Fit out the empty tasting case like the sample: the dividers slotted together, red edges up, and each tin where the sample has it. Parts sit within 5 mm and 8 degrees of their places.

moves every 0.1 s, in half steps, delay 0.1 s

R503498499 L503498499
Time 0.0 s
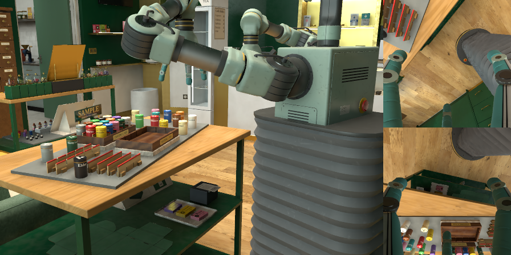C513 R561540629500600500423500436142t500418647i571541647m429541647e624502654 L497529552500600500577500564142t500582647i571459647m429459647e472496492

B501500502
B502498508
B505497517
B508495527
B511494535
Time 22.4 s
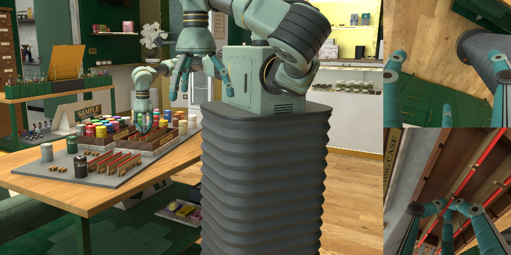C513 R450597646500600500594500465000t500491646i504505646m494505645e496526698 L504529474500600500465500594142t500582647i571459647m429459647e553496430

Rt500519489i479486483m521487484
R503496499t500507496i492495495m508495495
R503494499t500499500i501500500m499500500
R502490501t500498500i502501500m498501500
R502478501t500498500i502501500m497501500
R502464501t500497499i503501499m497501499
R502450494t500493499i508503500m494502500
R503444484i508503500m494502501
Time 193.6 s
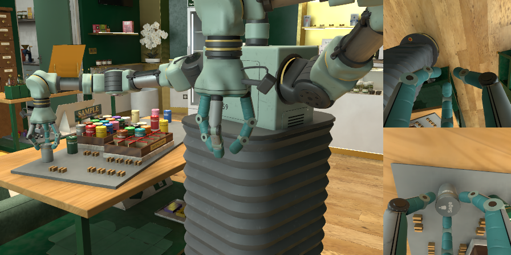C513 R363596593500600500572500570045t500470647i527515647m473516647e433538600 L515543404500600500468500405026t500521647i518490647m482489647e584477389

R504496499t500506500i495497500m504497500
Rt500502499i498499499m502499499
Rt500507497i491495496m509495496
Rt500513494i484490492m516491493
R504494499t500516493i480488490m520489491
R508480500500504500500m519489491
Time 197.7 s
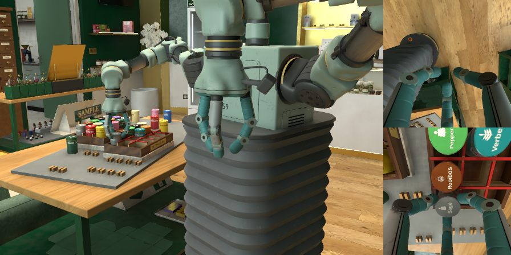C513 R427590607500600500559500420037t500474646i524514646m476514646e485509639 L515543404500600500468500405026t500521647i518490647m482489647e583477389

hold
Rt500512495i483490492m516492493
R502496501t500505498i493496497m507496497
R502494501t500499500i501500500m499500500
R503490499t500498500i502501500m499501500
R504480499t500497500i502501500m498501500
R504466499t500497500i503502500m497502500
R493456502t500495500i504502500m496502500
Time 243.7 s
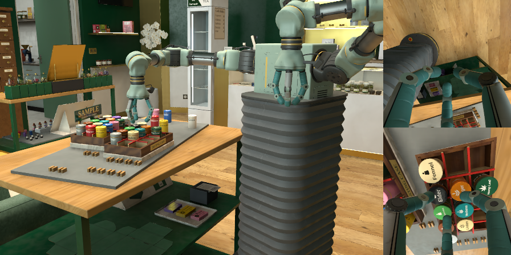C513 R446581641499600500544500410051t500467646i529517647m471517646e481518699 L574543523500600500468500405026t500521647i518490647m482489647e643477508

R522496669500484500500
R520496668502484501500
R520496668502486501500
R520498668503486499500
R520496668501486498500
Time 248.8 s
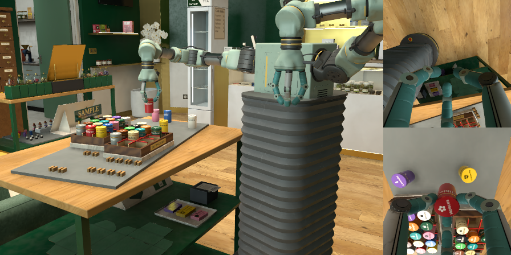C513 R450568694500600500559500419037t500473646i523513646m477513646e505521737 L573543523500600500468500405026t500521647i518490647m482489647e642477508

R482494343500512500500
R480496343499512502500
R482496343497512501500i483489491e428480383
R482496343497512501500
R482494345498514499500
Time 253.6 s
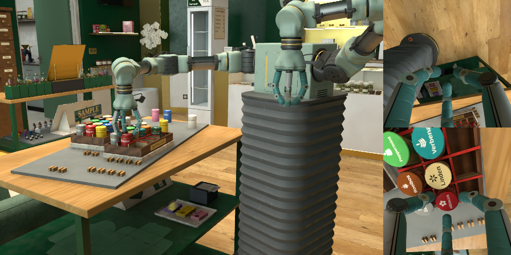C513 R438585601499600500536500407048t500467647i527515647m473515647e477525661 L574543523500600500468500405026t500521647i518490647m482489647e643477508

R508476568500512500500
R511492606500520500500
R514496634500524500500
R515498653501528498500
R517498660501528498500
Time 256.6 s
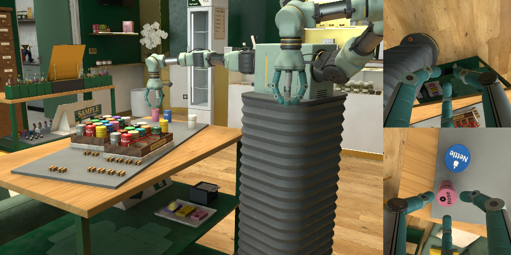C513 R451589771500600500435500424051t500466647i529517647m471517647e517523747 L573543524500600500468500405026t500521647i518490647m482489647e642477508

hold
hold
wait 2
R503496497
hold
hold
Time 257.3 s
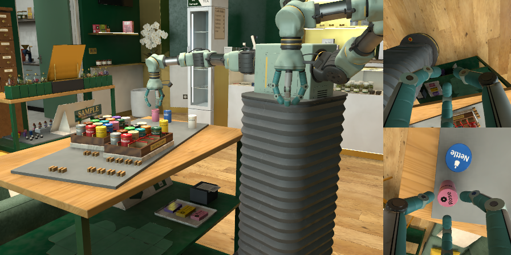C513 R451589771500600500434500425051t500466647i529517647m471517647e517523747 L574543524500600500468500405026t500521647i518490647m482489647e642477508

hold
hold
R503514499499502502500
R501532498
R501542498
R501538498500502500500
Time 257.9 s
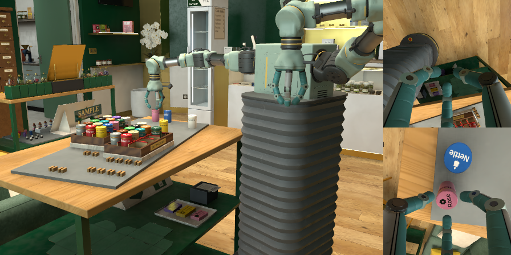C513 R451591771500600500434500425051t500466647i529517647m471517647e517524747 L574543523500600500468500405026t500521647i518490647m482489647e642477508

R502524501
hold
hold
hold
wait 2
Rt500505500i495497500m504498500
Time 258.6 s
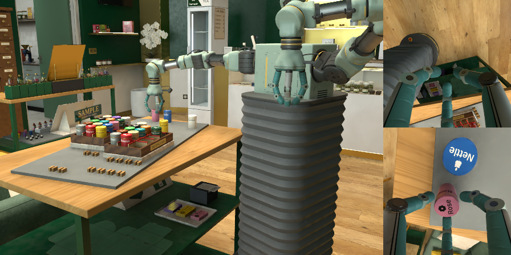C513 R451597771500600500433500426051t500466647i529517647m471517647e516525746 L574543523500600500468500405026t500521647i518490647m482489647e642477508

hold
Rt500505500m504498500
Rt500505500i495497500m504498500
Rt500503500i495497500m504498500
Rt500501499i498499499m501499499
Rt500507497i491495496m508495496
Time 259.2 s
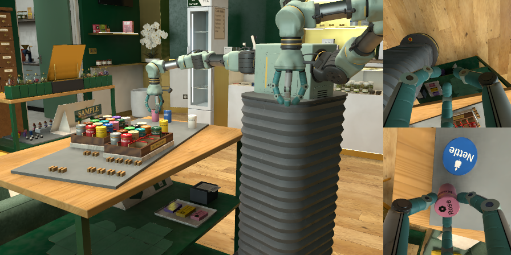C513 R451596771500600500433500426040t500472647i524514647m475514647e516525746 L574543523500600500468500405026t500521647i518490647m482489647e642477508

Rt500513495i484491492m516491493
Rt500516493i481488490m519489491
Rt500516494
R503488497
R504472493i482489491
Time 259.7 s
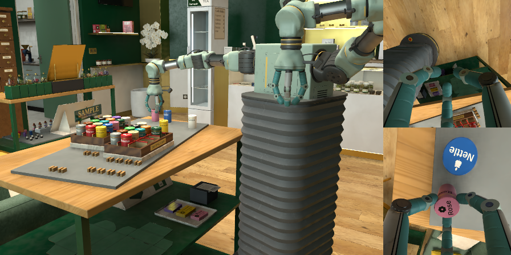C513 R451597771500600500433500426038t500473646i523513646m476513646e516525746 L574543524500600500468500405026t500521647i518490647m482489647e642477508

R505446477500496500500e514496509
R506416454500490500500
R507394425500482500500
R509384398500478500500
R509392377500474500500
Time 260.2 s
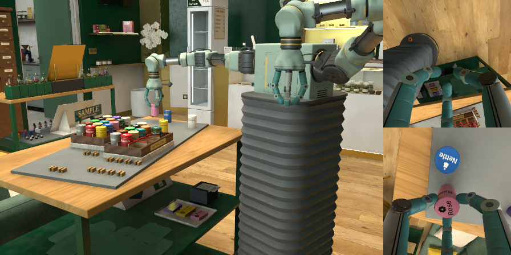C513 R451585764500600500436500423037t500474646i523514646m476514646e520523749 L574543524500600500468500405026t500521647i518490647m482489647e642477508

R510408363500470500500
R510432354500468500500
R510460348498466499500e478504489
R509480344498466499500
R510492342498464499500
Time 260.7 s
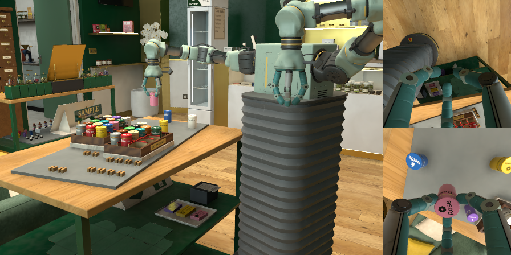C513 R453568737500600501454500411037t500474646i523514646m476514646e522519750 L574543523500600500468500405026t500521647i518490647m482489647e642477508

R511496340500464500500
R513496340498464499500
R513496340498466499500
R512496342498466499500
R512496342500466500500
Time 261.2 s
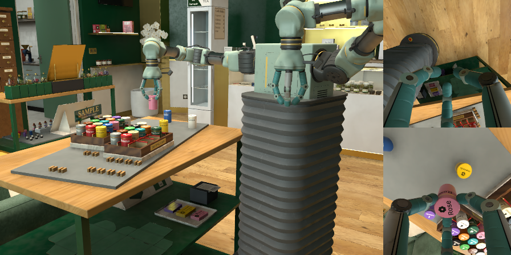C513 R455567703500600500478500402037t500474646i523514646m476514646e512521743 L574543523500600500468500405026t500521647i518490647m482489647e642477508

R512496342500464500500
R512496342500464500500
R511496340498464499500
R511496340498466499500e420504395
R511496340497466501500
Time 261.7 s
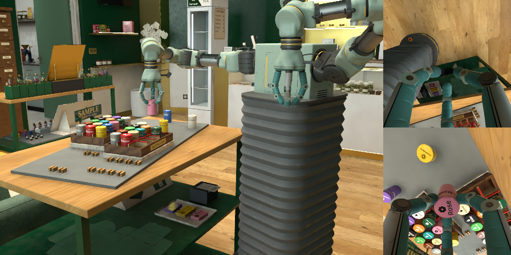C513 R457567670500600501504501400037t500474646i523514646m476514646e496523727 L573543523500600500468500405026t500521647i518490647m482489647e642477508

R512496342499466502500
R512498342499464502500
R512498349500466500500
R511500359498468499500
R509506383498474499500
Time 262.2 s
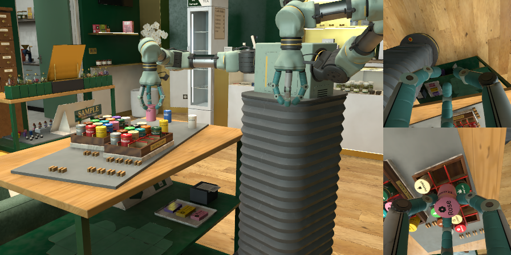C513 R459567637500600500529500404037t500474646i523514646m476514646e482523702 L574543523500600500468500405026t500521647i518490647m482489647e642477508

R507514416498482499500
R505516451499488502500i482488491
R503512478
hold
hold
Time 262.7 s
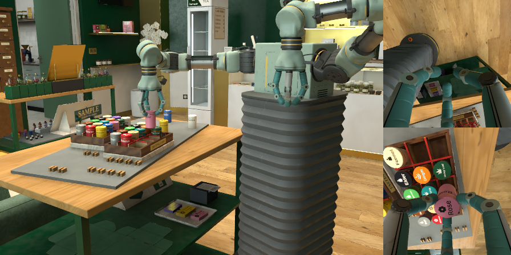C513 R460570620500600500541500409037t500474646i523513646m476514646e478524686 L574543523500600500468500405026t500521647i518490647m482489647e643476508

hold
hold
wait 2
R501496504
hold
hold
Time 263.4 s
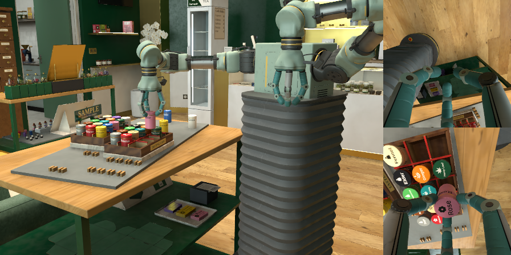C513 R460570619499600500542500409037t500474646i523513646m476514646e478525686 L574543523500600500468500405026t500521647i518490647m482489647e643476508

hold
hold
R504516501
R505532504
R505548504
R503548503
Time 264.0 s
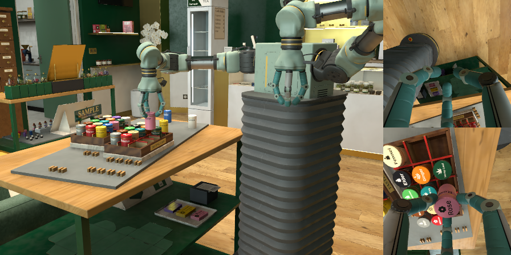C513 R460573619499600500542500409037t500474646i523513646m476514646e478526687 L574543523500600500468500405026t500521647i518490647m482489647e642476508

R502544501
R502542501
R504544501
R504546501
R504542501
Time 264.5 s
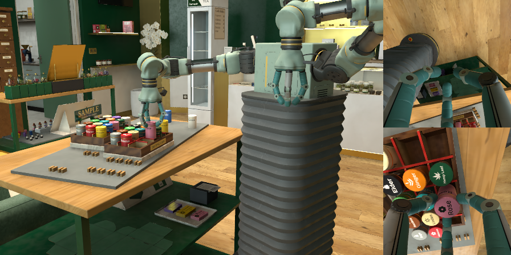C513 R460583620500600500542500409037t500474646i523513646m476514646e479532688 L574543523500600500468500405026t500521647i518490647m482489647e642476508

R502534501
R502520501
hold
hold
hold
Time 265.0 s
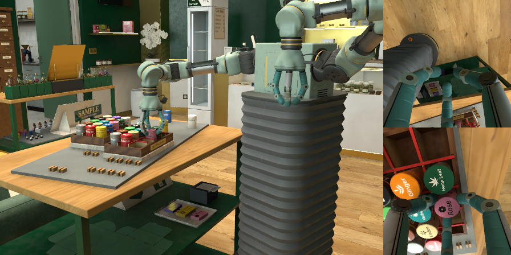C513 R460590620500600500542500409037t500474646i523513646m476514646e479536688 L574543523500600500468500405026t500521647i518490647m482489647e643476508

R501496503t500511496i487490494m514492494
R501494503t500504499i495497499m505497499
R501492503t500499500i500501500m499500500
R502490501t500498500i501501500m498501500
R502480501t500497500i502501500m497502500
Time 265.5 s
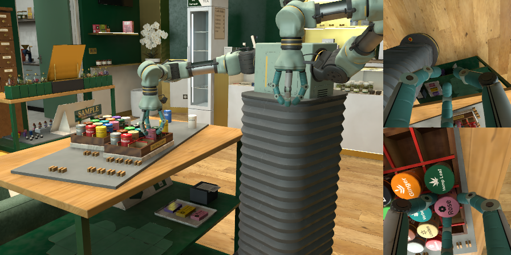C513 R460589620499600500542500409041t500472647i524514647m475514646e479535688 L574543523500600500468500405026t500521647i518490647m482489647e643476508

R504468501t500496500i503502500m497502500
R503454505500498500500t500496500i504502500m497502500
R500450513500494500500
R487460536500480500500
R476476564500466500500
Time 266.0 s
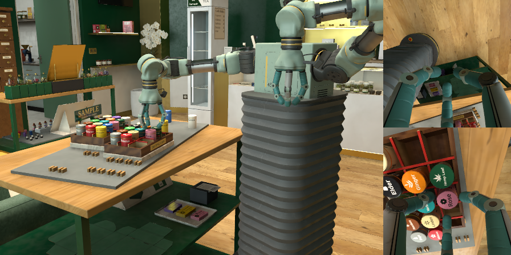C513 R460582621499600500543500410050t500467647i528517647m471517646e479532688 L574543523500600500468500405026t500521647i518490647m482489647e642476508

R461490599500446500500i501500500
R451496623500430500500
R443498641500420500500
R441498647500416500500
R439498648502416501500
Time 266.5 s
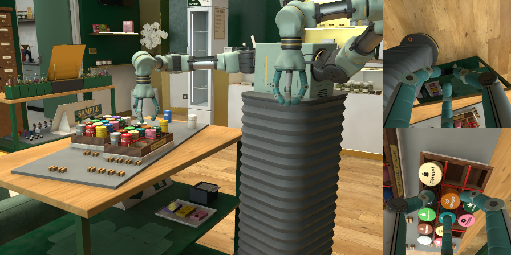C513 R452581639500600499573500432051t500467647i529517647m471517646e483527703 L574543523500600500468500405026t500521647i518490647m482489647e643476508

R439496646502414501500
R439498646502414501500
R441496647500414500500
R440498649500414500500
R440496649499414502500
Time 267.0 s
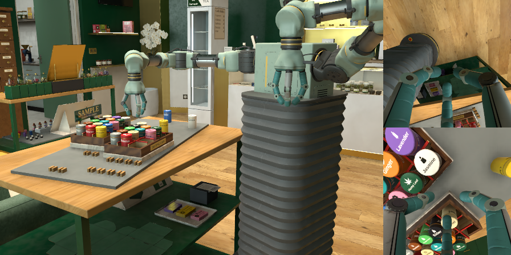C513 R437581673500600499600500492051t500467647i529517647m471517646e490524719 L574543523500600500468500405026t500521647i518490647m482489647e642477508

R440498649501414503500
R442502645501416503500
R445518636502420501500
R451534623502428501500
R462540593502442501500
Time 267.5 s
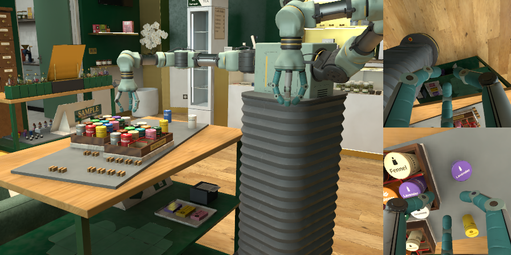C513 R424582704501600499587500549051t500467647i529517647m471517646e492523722 L574543524500600500468500405026t500521647i518490647m482489647e642477508

R475536566501460503500
R489520534501478503500
R498508514
hold
hold
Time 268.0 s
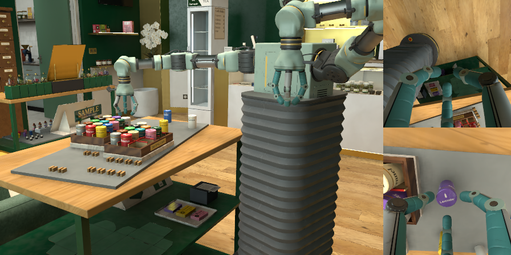C513 R419589715500600500573500568051t500467647i529517647m471517646e489525718 L573543523500600500468500405026t500521647i518490647m482489647e642477508

hold
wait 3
R505496497
hold
hold
hold
